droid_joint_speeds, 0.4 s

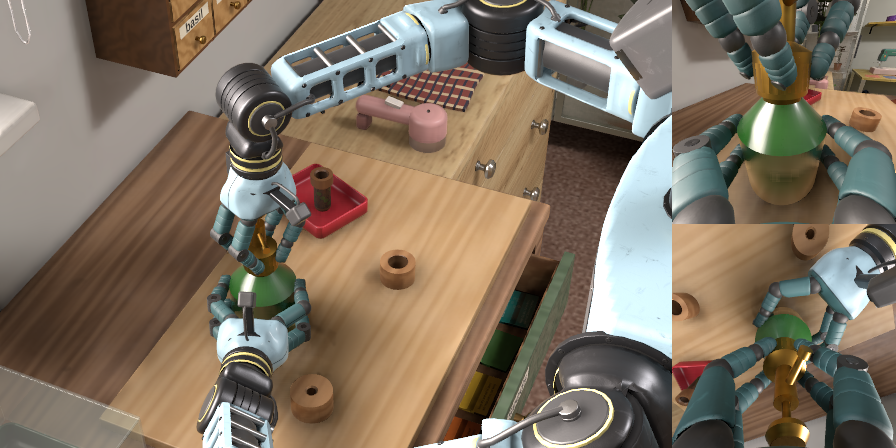R joints 91 24 -95 77 -89 84 168, 548 -98 148, 3 1 -100, 43 90 2, 16, tips 21 -15 129, 19 18 130, -19 19 131, -19 -18 131. L joints 64 22 -105 71 -140 -25 -62, 546 -94 72, 34 -93 -16, -94 -34 0, 76, tips 19 44 131, 19 -48 131, -19 -48 131, -19 44 131. Torso joints 763. Camera 22 765 1073, 33 -67 -66, -91 -42 -2

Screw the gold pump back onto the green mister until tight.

[0.00, 0.00, 0.00, 0.00, 0.00, 0.00, 0.00, 0.40, -0.001, -0.086, 0.016, 0.000, 0.106, 0.029, 0.000, 0.110, 0.030, 0.000, -0.107, 0.029, 0.00, 0.00, 0.00, 0.00, 0.00, 0.00, 0.00, 0.45, 0.000, 0.000, 0.000, 0.000, 0.000, 0.000, 0.000, 0.000, 0.000, 0.000, 0.000, 0.000, 0.000]
